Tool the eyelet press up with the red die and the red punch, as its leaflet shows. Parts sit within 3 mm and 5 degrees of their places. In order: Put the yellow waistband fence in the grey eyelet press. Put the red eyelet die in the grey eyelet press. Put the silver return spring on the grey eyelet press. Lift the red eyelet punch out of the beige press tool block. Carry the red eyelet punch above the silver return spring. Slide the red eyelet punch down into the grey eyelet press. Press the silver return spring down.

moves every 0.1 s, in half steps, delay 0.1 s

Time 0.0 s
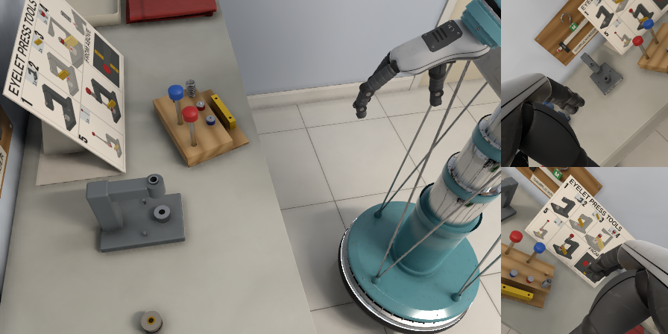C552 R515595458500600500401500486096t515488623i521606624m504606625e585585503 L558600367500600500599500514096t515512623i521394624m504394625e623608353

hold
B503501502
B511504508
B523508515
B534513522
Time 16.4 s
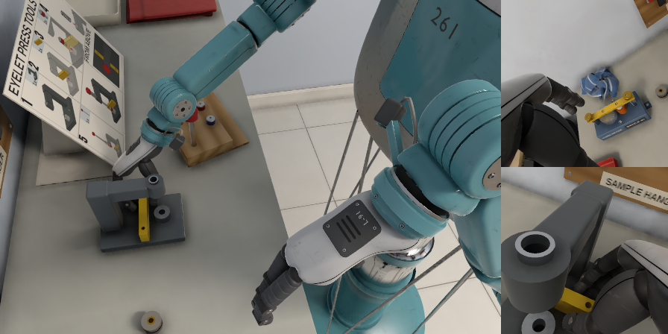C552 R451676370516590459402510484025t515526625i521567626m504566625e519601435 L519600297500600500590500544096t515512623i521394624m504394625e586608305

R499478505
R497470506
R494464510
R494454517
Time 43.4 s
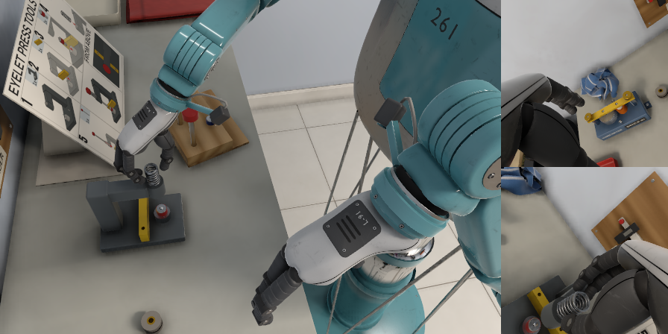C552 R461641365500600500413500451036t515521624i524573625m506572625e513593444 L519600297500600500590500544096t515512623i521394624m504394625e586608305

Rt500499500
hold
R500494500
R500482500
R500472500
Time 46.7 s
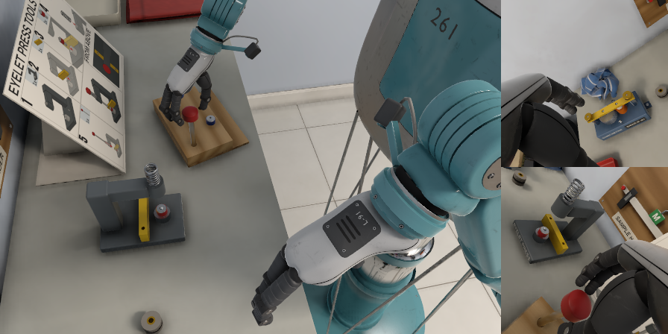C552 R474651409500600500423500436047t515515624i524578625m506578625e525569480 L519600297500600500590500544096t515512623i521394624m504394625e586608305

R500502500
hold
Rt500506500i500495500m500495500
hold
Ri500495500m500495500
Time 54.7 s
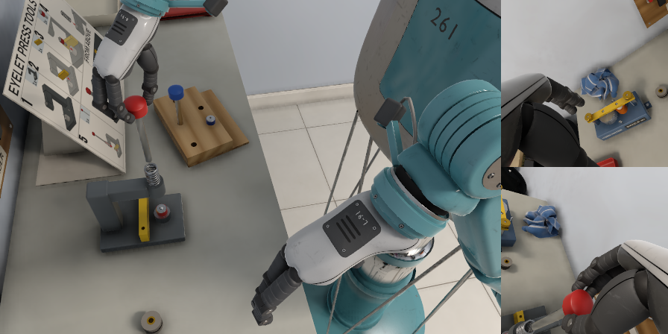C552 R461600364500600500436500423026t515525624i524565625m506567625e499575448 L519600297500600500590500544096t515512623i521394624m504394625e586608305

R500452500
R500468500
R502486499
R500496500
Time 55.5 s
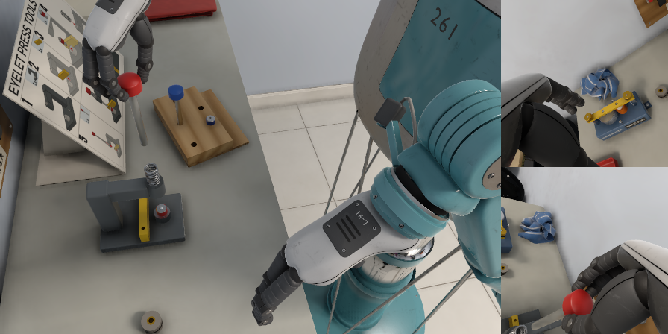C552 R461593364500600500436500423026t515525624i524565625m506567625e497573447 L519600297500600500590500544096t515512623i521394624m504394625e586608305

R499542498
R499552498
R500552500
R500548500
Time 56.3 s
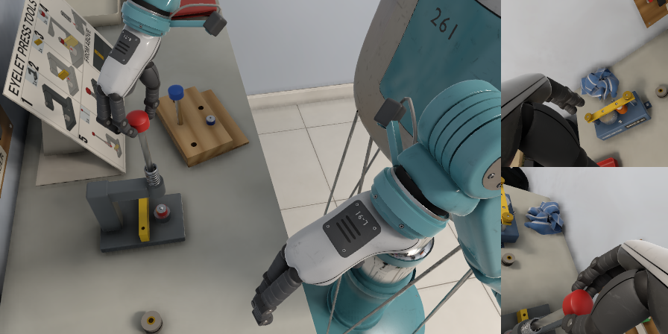C552 R461612364500600500436500423026t515525624i524565625m506567625e502579449 L519600297500600500590500544096t515512623i521394624m504394625e586608305

R500524500
R500514500
R500508500
R500508500
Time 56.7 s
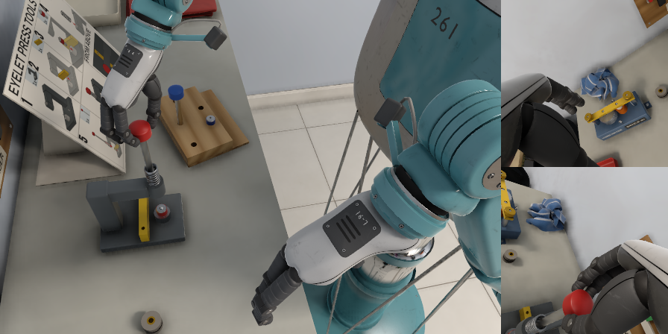C552 R461616364500600500436500423026t515525624i524565625m506567625e503580449 L519600297500600500590500544096t515512623i521394624m504394625e586608305

R500508500
R500510500
R500510500500500500500
hold
hold
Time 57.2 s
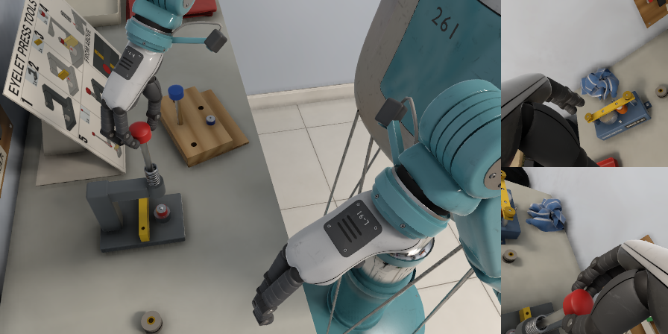C552 R461616364499600499436499423026t515525624i524565625m506566625e504581449 L519600297500600500590500544096t515512623i521394624m504394625e586608305

R501496502
R501480502
R500462500
R500452500
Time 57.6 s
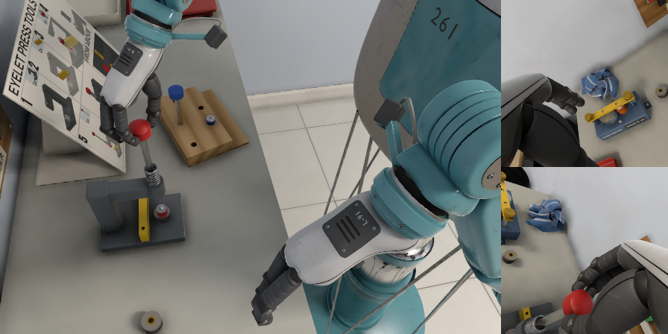C552 R461612364500600500436499423026t515525624i524565625m506567625e503579449 L519601297500600500590500544096t515512623i521394624m504394625e586608305

R500448500
R500448500
R500448500
R500448500
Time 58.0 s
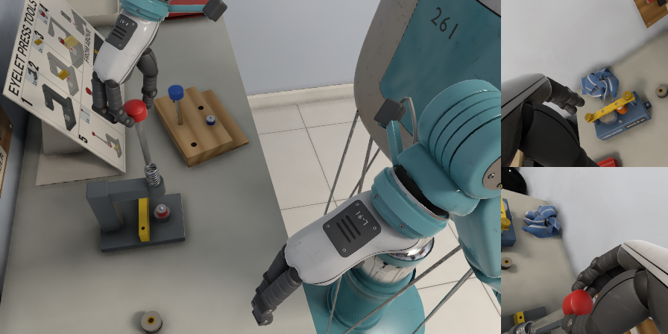C552 R461602364499600500436499423026t515525624i524565625m506567625e500576448 L519600297500600500590500544096t515512623i521394624m504394625e586608305

R500450500
R502454499
R500468500
R500484500
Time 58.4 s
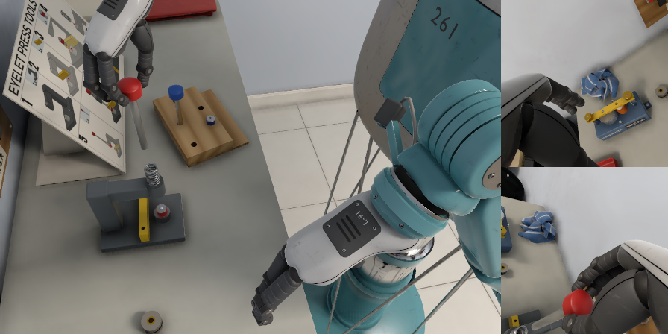C552 R461592364499600500436499423026t515525624i524565625m506567625e497572447 L519600297500600500590500544096t515512623i521394624m504394625e586608305

hold
hold
hold
R500512500
R502526499
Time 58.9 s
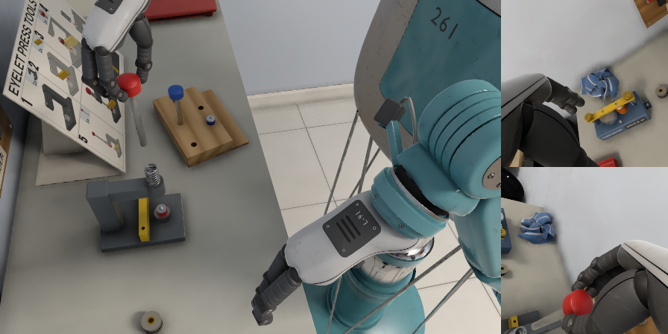C552 R461592364499600500436499423026t515525624i524565625m506567625e497573447 L519600297500600500590500544096t515512623i521394624m504394625e586608305

R503542501
R503552501
R504554502
R503550501
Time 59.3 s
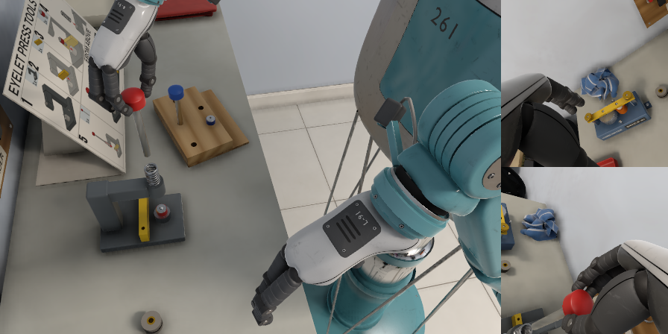C552 R462602364500600500436500423026t515525624i524565625m506567625e500576448 L519600297500600500590500544096t515512623i521394624m504394625e586608305

R501544502
R500538500
R500536500
R500532500
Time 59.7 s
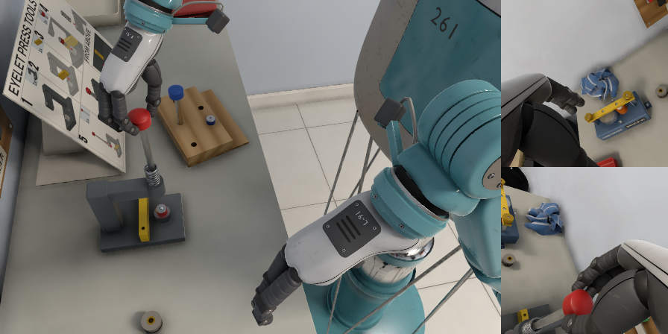C552 R462611364500600500436499423026t515525624i524565625m506567625e503580449 L519600297500600500590500544096t515512623i521394624m504394625e586608305

R500524500
R500514500
R500510500
R500508500
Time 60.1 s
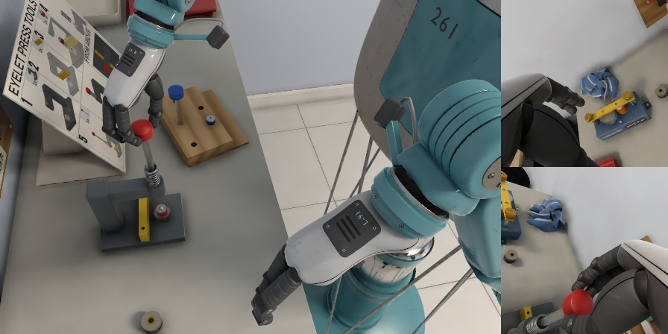C552 R462616364500600500436499423026t515525624i524565625m506567625e504581449 L519600297500600500590500544096t515512623i521394624m504394625e586608305

R500508500
R500510500
R501510502t501516496i498492497
R501510502
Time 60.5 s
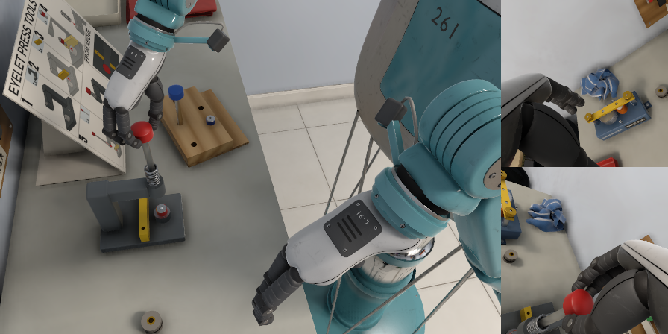C552 R461616364499600499436499423026t515525624i524565625m506566625e504581449 L519600297500600500590500544096t515512623i521394624m504394625e586608305

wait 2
R503496501
R503482501
R500464500
R500450500
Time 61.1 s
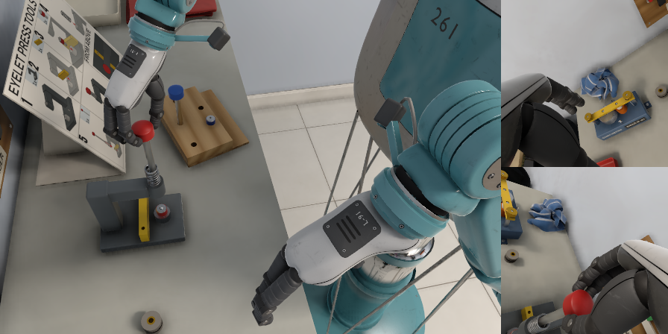C552 R462614364500600500436500423026t515525624i523565625m506566625e503580449 L519601297500600500590500544096t515512623i521394624m504394625e586608305

R500446500
R500448500
R499448498
R500448500
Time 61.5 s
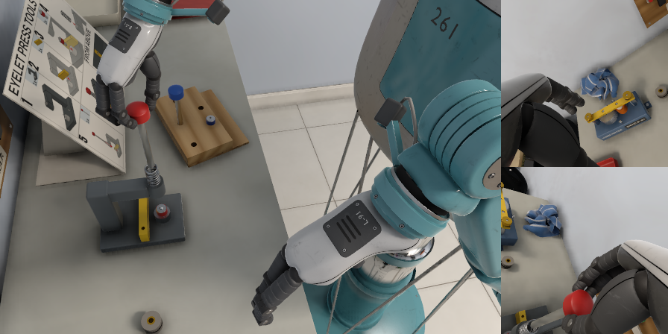C552 R462603364499600500436499423026t515525624i523565625m506566625e500576448 L519600297500600500590500544096t515512623i521394624m504394625e586608305

R500450500
R500454500
R502468499
R502486499
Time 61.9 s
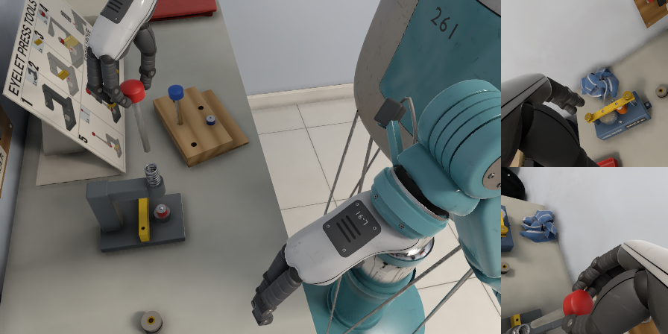C552 R462593364499600500436499423026t515525624i523565625m506566625e497573447 L519600297500600500590500544096t515512623i521394624m504394625e586608305

R500496500
hold
hold
R499496498503500501500
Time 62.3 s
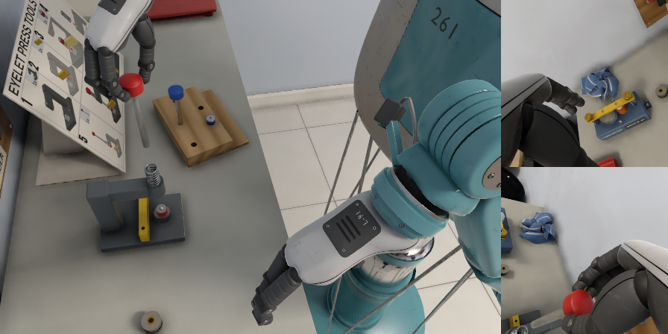C552 R462592364500600500436499423026t515525624i523565625m506566625e497573447 L519600297500600500590500544096t515512623i521394624m504394625e586608305

R498494497504500502500
R499496498504500502500
R500502500
R500502500501500502500
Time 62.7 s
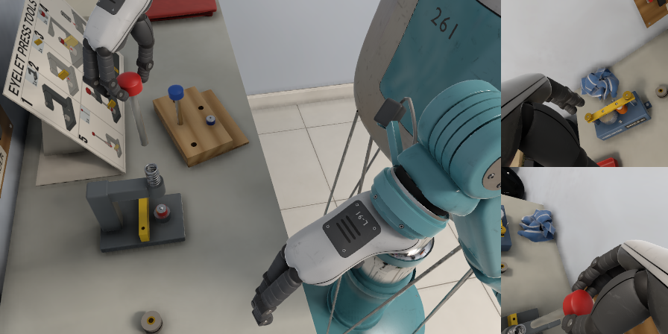C552 R462592364498600502436500423026t515525624i523565625m506566625e496572446 L519600297500600500590500544096t515512623i521394624m504394625e586608305

hold
hold
R500512500
R499526498
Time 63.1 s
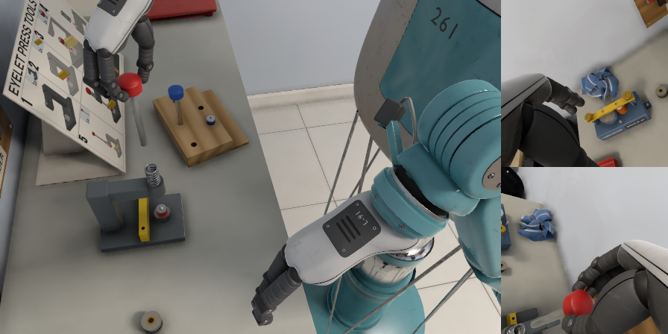C552 R461593364498600502436500423026t515525624i523565625m506566625e497573446 L519600297500600500590500544096t515512623i521394624m504394625e586608305

R497542499
R497552499
R498554501
R500550500
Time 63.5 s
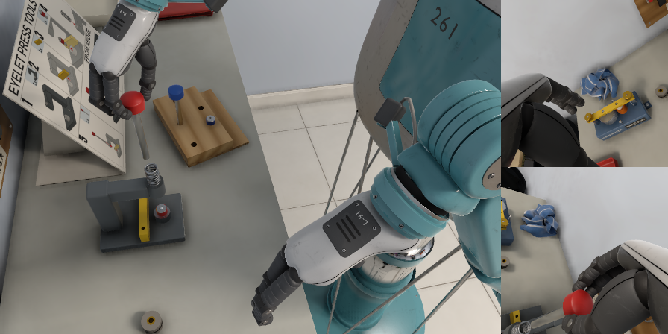C552 R461603364498600502436500423026t515525624i523565625m506566625e500577447 L519600297500600500590500544096t515512623i521394624m504394625e586608305

R500544500
R500540500
R500536500
R502532499
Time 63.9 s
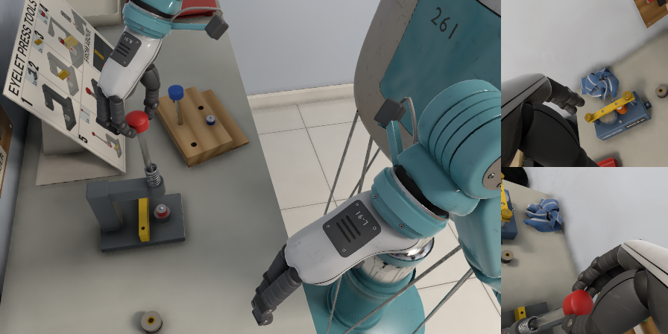C552 R461612364498600502436500423026t515525624i523565625m506566625e502580448 L519600297500600500590500544096t515512623i521394624m504394625e586608305

R500522500
R500514500
R500510500
R500508500
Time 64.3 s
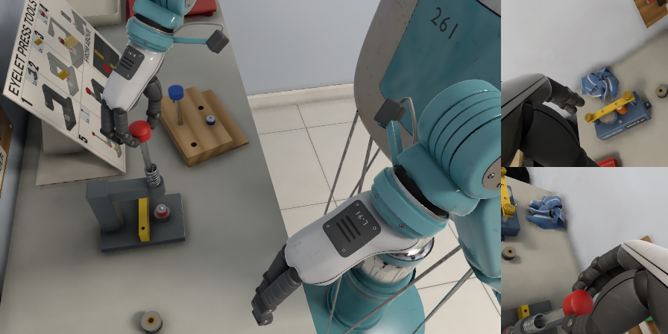C552 R461616364498600502436500423026t515525624i523565625m506566625e503581448 L519600297500600500590500544096t515512623i521394624m504394625e586608305

R500508500
R500512500
hold
hold
R501496502i499493498m500491496
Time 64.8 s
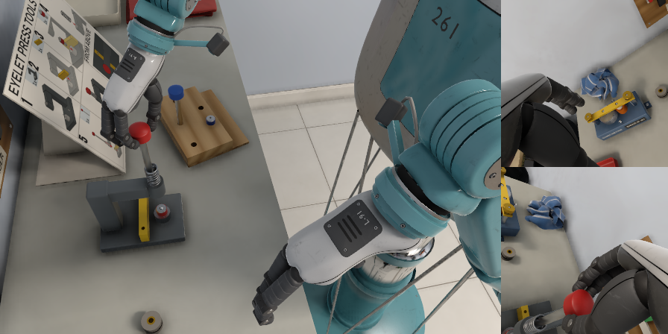C552 R461616363497600502436500423026t515525624i523565625m506566625e503581448 L520600297500600500590500544096t515512623i521394624m504394625e586608305

R501482502
R500464500
R500450500
R500446500
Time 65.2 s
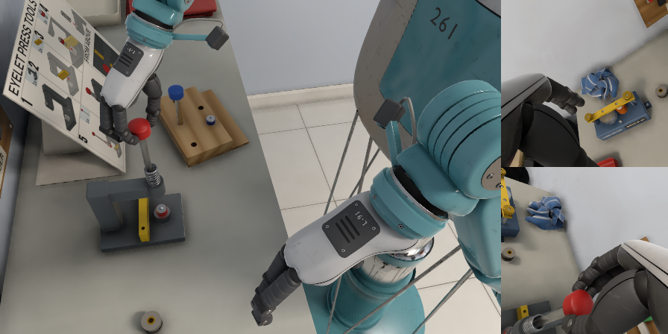C552 R461611364498600502436500423026t515525624i524565625m506566625e502579448 L519600297500600500590500544096t515512623i521394624m504394625e586608305

R500448500e482476497
R500450500
R500450500
R500450500
